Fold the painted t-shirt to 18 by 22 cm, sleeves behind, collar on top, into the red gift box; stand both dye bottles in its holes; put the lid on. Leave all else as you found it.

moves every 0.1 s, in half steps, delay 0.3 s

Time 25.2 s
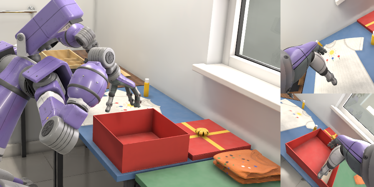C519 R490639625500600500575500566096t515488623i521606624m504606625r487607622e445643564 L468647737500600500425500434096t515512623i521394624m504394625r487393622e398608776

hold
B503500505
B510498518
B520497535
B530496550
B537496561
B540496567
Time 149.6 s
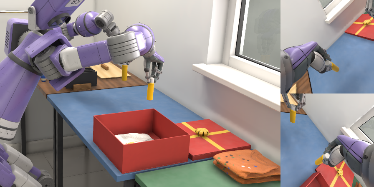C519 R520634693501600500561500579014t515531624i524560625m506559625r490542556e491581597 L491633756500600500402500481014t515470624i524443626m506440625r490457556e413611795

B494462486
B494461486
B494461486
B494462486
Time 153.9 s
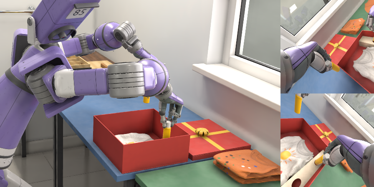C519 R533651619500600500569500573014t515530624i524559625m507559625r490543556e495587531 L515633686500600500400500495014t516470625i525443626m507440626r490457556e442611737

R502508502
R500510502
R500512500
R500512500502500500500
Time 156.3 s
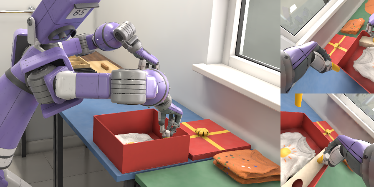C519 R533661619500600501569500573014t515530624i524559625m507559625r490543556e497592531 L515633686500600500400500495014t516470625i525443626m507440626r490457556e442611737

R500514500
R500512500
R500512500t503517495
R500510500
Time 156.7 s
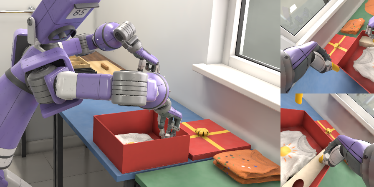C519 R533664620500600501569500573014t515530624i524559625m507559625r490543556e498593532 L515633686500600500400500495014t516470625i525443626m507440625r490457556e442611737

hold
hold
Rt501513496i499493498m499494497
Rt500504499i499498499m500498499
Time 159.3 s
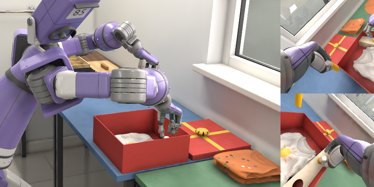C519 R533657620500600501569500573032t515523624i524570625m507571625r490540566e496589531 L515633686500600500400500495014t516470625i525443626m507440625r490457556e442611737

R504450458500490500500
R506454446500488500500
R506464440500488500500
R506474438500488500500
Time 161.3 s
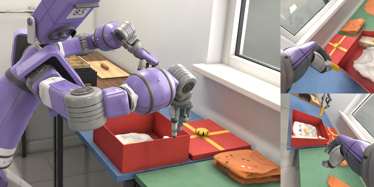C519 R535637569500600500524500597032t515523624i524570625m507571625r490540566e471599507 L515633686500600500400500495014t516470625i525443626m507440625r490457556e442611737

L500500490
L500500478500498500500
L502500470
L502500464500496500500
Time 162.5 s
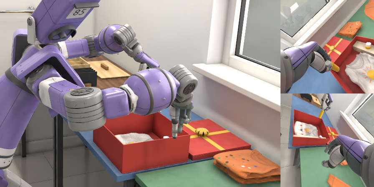C519 R535637569500600500524500597032t515523624i524570625m507571625r490540566e471599507 L516633668500600500401500489014t516470625i525443626m507440625r490457556e457610727

L496502430500494500500e542470452
L496500428500494500500e540462448
L496500426500494500500e538454442
L496502424500492500500e534446442
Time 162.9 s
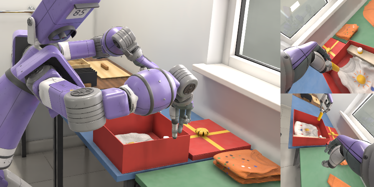C519 R535637569500600500524500597032t515523624i524570625m507571625r490540566e471600507 L515633653500600500401500484014t516470625i525443626m507440625r490457556e467606717

L494504424500492500500e532450436
L490504420500492500500e530452426
L490506420500492500500e524448424
L490510424498492500500e518454426
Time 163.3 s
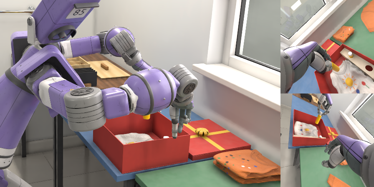C519 R535637569500600500524500597032t515523624i524570625m507571625r490540566e471599507 L514634638500600500402500479014t516470625i525443626m507440625r490457556e474596704

L490510430498492500500e516470428
L490512436500492500500e516488432
L492516450500492500500e514502442
L496520458500494500500e514520456
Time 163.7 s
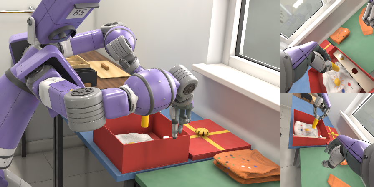C519 R535637569500600500524500597032t515523624i524570625m507571625r490540566e471599507 L512635621500600500404500473014t516470625i525443626m507440625r490457556e479587688

L498530470e512528470
L498540476e510530478
L498542486
L498540494
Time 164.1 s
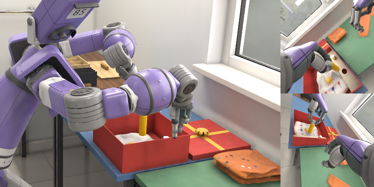C519 R535637569500600500524500597032t515523624i524570625m507571625r490540566e471599507 L511639611500600500405500468014t516470625i525443626m507440625r490457556e482590678

L500532500
L500524500
L500514500
hold
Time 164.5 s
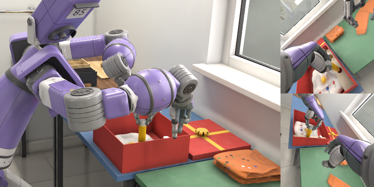C519 R535637569500600500524500597032t515523624i524570625m507571625r490540566e471599507 L511648609500600500405500468014t516470625i525443626m507440625r490457556e483595676

hold
hold
L500502500498498500500
L500506498
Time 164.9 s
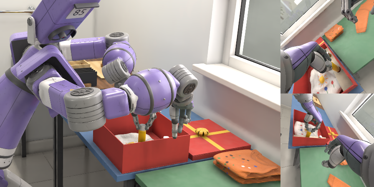C519 R535637569500600500524500597032t515523624i524570625m507571625r490540566e471599507 L511650609500600500405500469014t516470625i525443626m507440625r490457556e483596676

L500510498
L500510500
L502510500
L502510500
L500512500
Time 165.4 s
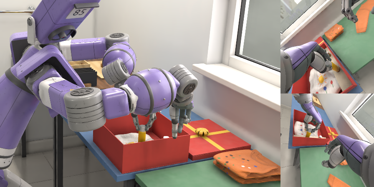C519 R535637569500600500524500597032t515523624i524570625m507571625r490540566e471599507 L511652608500600499405500468014t516470625i525443626m507440625r490457556e483597676

L498512500
L500510500
L500510500
L500510500
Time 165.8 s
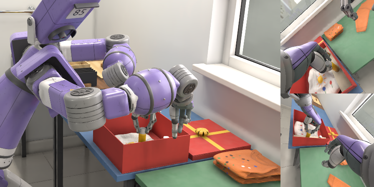C519 R535637569500600500524500597032t515523624i524570625m507571625r490540566e471599507 L511654608500600499405500468014t516470625i525443626m507440625r490457556e483599676

L500510500
L500510500
L500510500
hold
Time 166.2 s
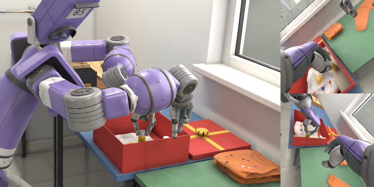C519 R535637569500600500524500597032t515523624i524570625m507571625r490540566e471599507 L511656608500600499405500468014t516470625i525443626m507440625r490457556e484600676

hold
hold
L500502500
L500506500e500510502
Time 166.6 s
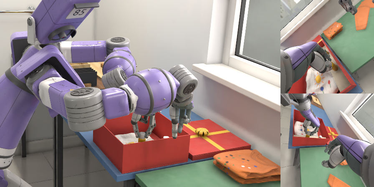C519 R535637569500600500524500597032t515523624i524570625m507571625r490540566e471599507 L511658608500600499405500468014t516470625i525443626m507440625r490457556e484601676

Re498504500 L500510500e500520500
L500514500e502528498
L500516500
L500512500
L500514500
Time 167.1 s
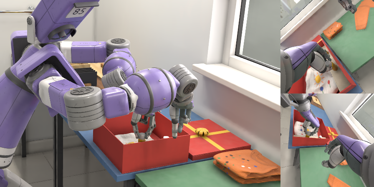C519 R535637569500600500524500597032t515523624i524570625m507571625r490540566e471600507 L511660608500600500405500468014t516470625i525443626m507440625r490457556e484604676

L498516500
L500516500
L500514500e500520498
L500510500e498528502
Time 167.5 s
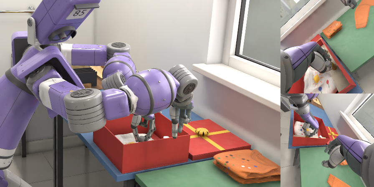C519 R535637569500600500524500597032t515523624i524570625m507571625r490540566e471600507 L511663608500600499405500468014t516470625i525443626m507440625r490457556e484607676

L500508500e498524500
Le500510500
hold
hold
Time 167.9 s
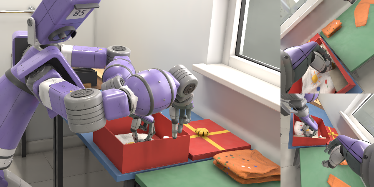C519 R535636569500600500524500597032t515523624i524570625m507571625r490540566e471599507 L511665608500600499405500468014t516470625i525443626m507440625r490457556e484611676

hold
hold
hold
L498502498
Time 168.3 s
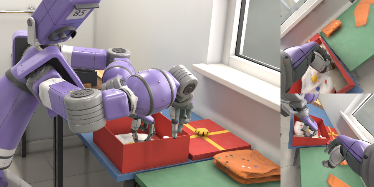C519 R535637569500600500524500597032t515523624i524570625m507571625r490540566e471600507 L511666608500600499405500468014t516470625i525443626m507440625r490457556e484611676

hold
Lt504482494m499504498
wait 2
Lt502491498i498507498m500503499
L500502500t500501500i500501500m501500500
Li500499500m500499500
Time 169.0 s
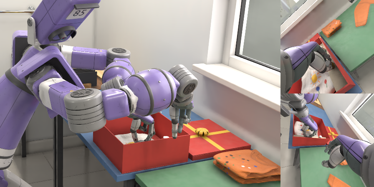C519 R535637569500600500524500597032t515523624i524570625m507571625r490540566e471600507 L510666608500600499405500468014t516470625i525442626m507440625r490457556e484611676

Lt500501500i500499500m500498500
Lt500501500i500498500m500498500
Lt500503500i500497500m500497500
Lt500508500i501487499m500492500r500502504
Lt500506500i499489499r500501505
Lt500502500i499493499r500501505
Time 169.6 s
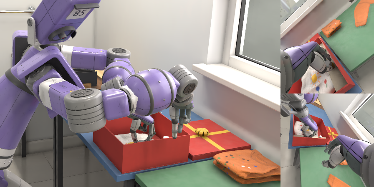C519 R535637569500600500524500597032t515523624i524570625m507571625r490540566e471600507 L510666608500600499405500468019t516472625i525440626m507437625r490457556e484612676

Lm499498500r500501505
Lt499498500r500501505
Lr500501504
hold
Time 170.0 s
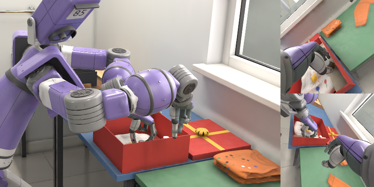C519 R535637569500600500524500597032t515523624i524570625m507571625r490540566e471600507 L510666608500600499405500468033t516478625i524430625m507430625r490458561e484612676

hold
L500482500
L500466500
L500456502
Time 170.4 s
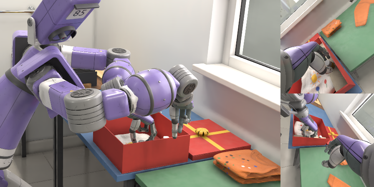C519 R535637569500600500524500597032t515523624i524570625m507571625r490540566e471600507 L510666608500600499405500468032t515477625i524430625m506430625r490460566e484612676

L500454504
L502454504e498458506
L504458508500502500500e496446508
L508462514502504500500e496458514
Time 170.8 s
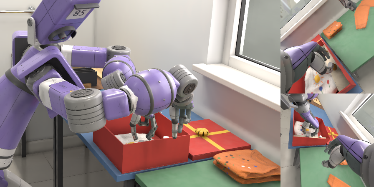C519 R535637569500600500524500597032t515523624i524570625m507571625r490540566e471600507 L510658608500600499405500468032t515476625i524430625m506430625r490460566e484608676

L512468522502506500500e494472526
Re500504500 L520472530500506500500e492482534
L522478532500506500500
L514490522
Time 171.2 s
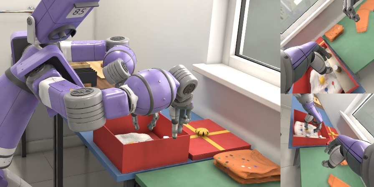C519 R535637569500600500524500597032t515523624i524570625m507571625r490540566e471599507 L512650611500600500405500470032t515476625i524430625m506430625r490460566e483599679

hold
hold
L500500500
L502500504t500503500i500498500m500498500
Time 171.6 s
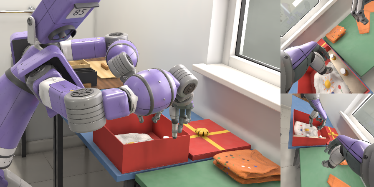C519 R535637569500600500524500597032t515523624i524570625m507571625r490540566e471600507 L515647616500600500404500473032t515476625i524430625m506430625r490460566e482597684

L510496512500502500500t500508500i500492500m500492500
L518494522t500513500i500487500m500487500
L526492532500502500500t500517500i500483500m500484500
L528492536500504500500t500518500i500483500m500483500
L532490540t500514500i499486500m500486500
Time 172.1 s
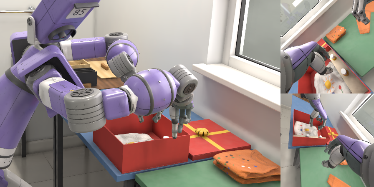C519 R535637569500600500524500597032t515523624i524570625m507571625r490540566e471600507 L516646617500600500404500474042t515481625i524425625m506425625r490460566e481597687

L534492542500504500500
L538492546500504500500
L542494548500504498500
L544496550500504498500e486496532
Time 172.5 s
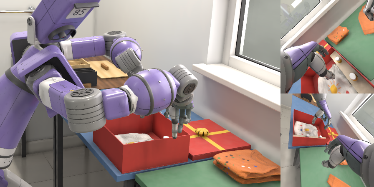C519 R535637569500600500524500597032t515523624i524570625m507571625r490540566e471600507 L523644625500600500403500476082t515501625i524405625m506405626r490460566e479597694

L544496550500506500500
L546496554500506500500
L546498552500504500500
L550502554500504500500
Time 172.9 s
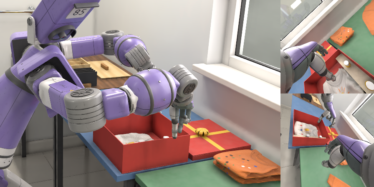C519 R535637569500600500524500597032t515523624i524570625m507571625r490540566e471600507 L532643635500600500402500479085t515503625i523403625m506403625r490460566e476597701

L552506554500504500500
L552508556500506498500
L550510554500506498500e494506512
L550512552
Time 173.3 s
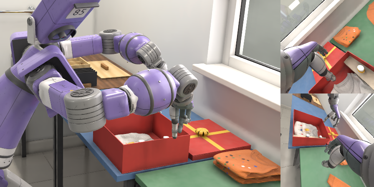C519 R535637569500600500524500597032t515523624i524570625m507571625r490540566e471600507 L542643647500600500402500483085t515503625i523403625m506403625r490460566e474599705

L548514550500504500500
L544518544500504500500
L542518538500504498500
L538524530
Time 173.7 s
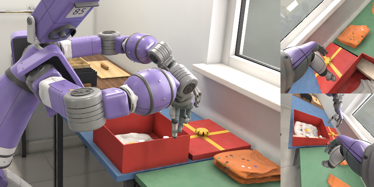C519 R535637569500600500524500597032t515523624i524570625m507571625r490540566e471599507 L552645658500600500401500486085t515503625i523403625m506403625r490460566e473601707

L534530526
L530534522
L528536520
L526534516
